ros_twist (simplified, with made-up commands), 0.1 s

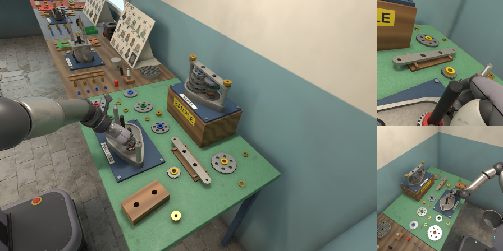R 508 -200 66, 40 21 -89, 43 -90 -2, 20, tips 13 16 90, 14 61 91, 5 37 61, -8 34 55. Base. Camera 343 -725 636, 46 59 -67, 83 -54 10

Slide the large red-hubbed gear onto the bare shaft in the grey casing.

twist: {linear: {x: 0.003, y: 0.003, z: 0.233}, angular: {x: 0.00, y: 0.00, z: 0.00}}
gripper: {position: 0.017}
thumb: {thumb_x: -0.008, thumb_y: -0.077, thumb_z: 0.019}
index: {index_x: -0.018, index_y: 0.092, index_z: 0.033}
middle: {middle_x: 0.000, middle_y: 0.000, middle_z: 0.030}
ring: {ring_x: 0.000, ring_y: 0.001, ring_z: 0.030}
cmd_vel: {linear: {x: 0.000, y: 0.000}, angular: {z: 0.00}}
